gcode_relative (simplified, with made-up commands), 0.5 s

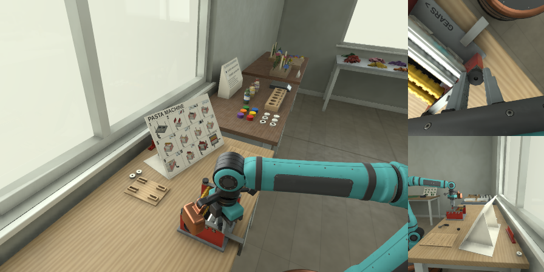R 479 100 112, 0 -1 -100, -86 52 0, 23. Base. Camera 358 576 740, 34 -78 -53, -90 -43 6

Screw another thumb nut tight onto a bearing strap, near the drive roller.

G91 G1 X0.0 Y0.1 Z-0.1 A0.1 B-0.2 C-58.2 S0.0
